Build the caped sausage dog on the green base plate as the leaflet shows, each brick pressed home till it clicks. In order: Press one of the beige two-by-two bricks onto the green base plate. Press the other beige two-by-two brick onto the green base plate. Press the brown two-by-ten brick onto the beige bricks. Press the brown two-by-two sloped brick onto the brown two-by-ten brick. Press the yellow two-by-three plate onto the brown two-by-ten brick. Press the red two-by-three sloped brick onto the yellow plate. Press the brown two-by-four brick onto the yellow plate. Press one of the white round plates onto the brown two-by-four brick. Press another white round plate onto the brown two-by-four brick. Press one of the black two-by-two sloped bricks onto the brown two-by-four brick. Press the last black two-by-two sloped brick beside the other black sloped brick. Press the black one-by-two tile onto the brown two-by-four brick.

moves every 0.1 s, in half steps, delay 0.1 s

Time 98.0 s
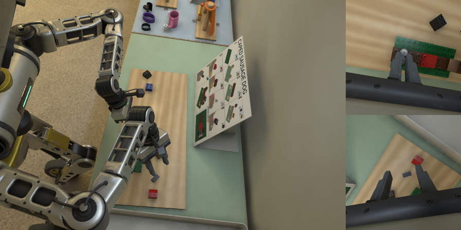C555 R511701335530590468428500431048e470649284 L486714386538592497494500400008e459655459

L500500500
hold
hold
L500500500500500500512
hold
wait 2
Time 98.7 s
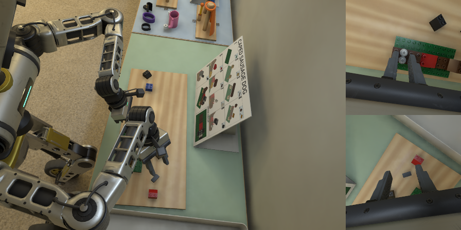C555 R511701335530590468428500431048e470649284 L486714386538592497494500400020e459656459

hold
hold
R516492500 L501480511500506500500
R533484502 L501462527502512499500
R547478506 L503472560501518497500
R553476505500498500500 L504494591499522498528
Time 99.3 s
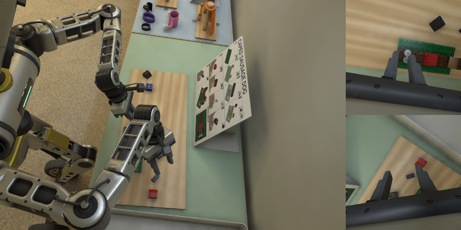C555 R516699335530590468428500431048e471648286 L486709390539592495488500401020e457653463

R546476505 L505510605500522500500
R534482504 L504516607500522500500
R519492501 L504518607499522498500
L504518607499522498500
R502498499 L506518606500522500500
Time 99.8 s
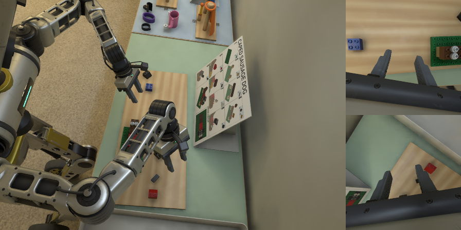C555 R525695336530590469428500430048e472646291 L487712419538591486467500406048e430654485

L506518606500522500500
R500500500 L504518607501522497500
L504518607501522497500
L503518606499522498500
L504516603499522498500
